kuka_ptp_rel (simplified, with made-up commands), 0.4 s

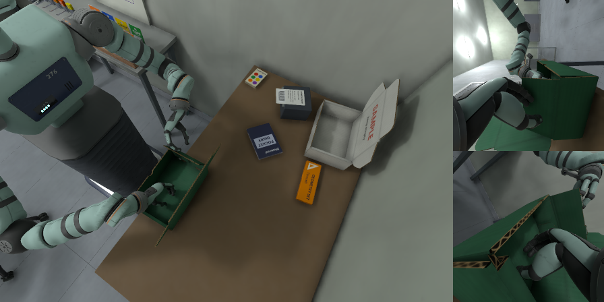R joints 50 36 -36 98 88 -73 -33, 539 -54 796, 37 8 -93, -7 100 6, 28, tips 12 19 105, 18 60 104, 4 60 106. L joints 30 33 -8 121 91 -73 -50, 504 107 902, 67 -32 -67, 16 94 -28, 28, tips 13 -19 104, 18 -59 105, 3 -60 105. Torso joints 178. Base. Camera 806 -107 1574, -22 37 -90, 85 53 1

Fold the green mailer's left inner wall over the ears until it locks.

R: GRIP(28.2)
R: SET_thumb({thumb_x 1.2, thumb_y 0.4, thumb_z 0.0})
R: SET_index({index_x 0.1, index_y -1.0, index_z 0.8})
L: PTP_REL {A1 4.20, A2 -1.51, A3 -4.66, A4 -10.38, A5 2.17, A6 -0.65, A7 -1.52}
L: GRIP(28.8)
